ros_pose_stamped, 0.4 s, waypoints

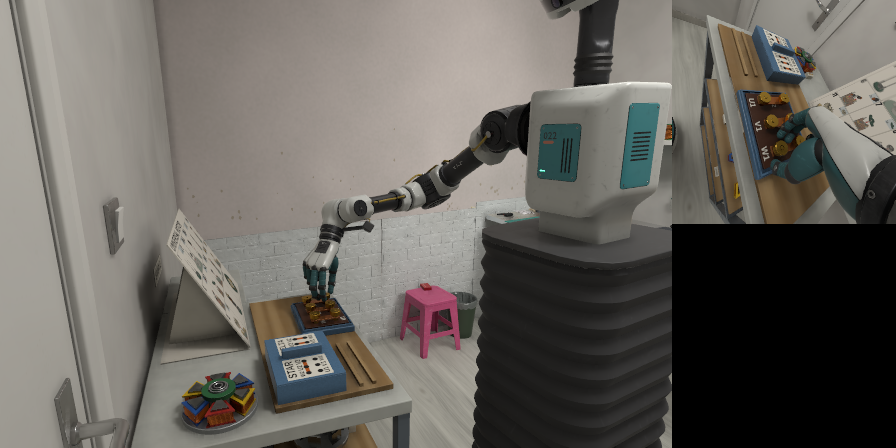R 401 -401 63, 0 -1 -100, 81 58 0, 35, tips 15 22 124, 24 72 125, 7 72 125, -10 41 66, -21 39 60. Base. Camera 832 555 493, -43 -88 -23, -90 44 -3
pose: {position: {x: 0.4009, y: -0.4010, z: 0.0629}, orientation: {x: 0.457, y: 0.890, z: -0.002, w: 0.003}}
gripper: {position: 0.0346}
thumb: {thumb_x: 0.0148, thumb_y: 0.0221, thumb_z: 0.1242}
index: {index_x: 0.0241, index_y: 0.0717, index_z: 0.1255}
middle: {middle_x: 0.0067, middle_y: 0.0717, middle_z: 0.1248}
ring: {ring_x: -0.0098, ring_y: 0.0406, ring_z: 0.0664}
little: {little_x: -0.0210, little_y: 0.0389, little_z: 0.0597}
base: {forward: 0.0000, left: 0.0000, turn_left: 0.000}

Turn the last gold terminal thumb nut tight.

pose: {position: {x: 0.4026, y: -0.4014, z: 0.0610}, orientation: {x: 0.088, y: 0.996, z: -0.001, w: 0.004}}
gripper: {position: 0.0216}
thumb: {thumb_x: 0.0149, thumb_y: 0.0303, thumb_z: 0.1242}
index: {index_x: 0.0239, index_y: 0.0645, index_z: 0.1255}
middle: {middle_x: 0.0067, middle_y: 0.0609, middle_z: 0.1248}
ring: {ring_x: -0.0098, ring_y: 0.0406, ring_z: 0.0654}
little: {little_x: -0.0210, little_y: 0.0399, little_z: 0.0597}
base: {forward: -0.0001, left: 0.0001, turn_left: 0.000}
